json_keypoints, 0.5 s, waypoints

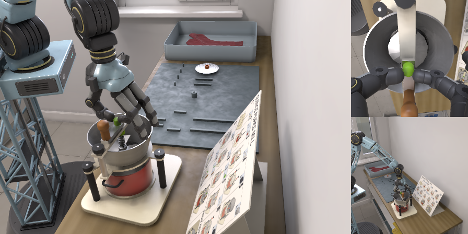R 392 -453 237, 1 -2 -100, 86 -50 2, 12, tips 0 -20 157, 30 96 176, 0 15 160, -30 95 176. Base. Camera 494 -1170 711, 6 83 -56, 99 -12 -7
{"arm": {"points": [391.3, -449.5, 356.9, 378.3, -444.5, 236.6, 405.9, -460.6, 237.2], "thumb": [0.0, -20.4, 157.4], "index": [30.3, 95.7, 175.7], "middle": [0.0, 14.8, 159.5], "ring": [-30.3, 94.6, 175.9]}, "base": [0.0, 0.0, 0.000]}

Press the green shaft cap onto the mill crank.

{"arm": {"points": [391.3, -449.7, 359.5, 383.3, -447.7, 239.4, 400.6, -457.7, 239.7], "thumb": [0.0, -10.0, 152.5], "index": [30.3, 95.6, 175.8], "middle": [0.0, -1.2, 151.6], "ring": [-30.3, 94.7, 175.8]}}
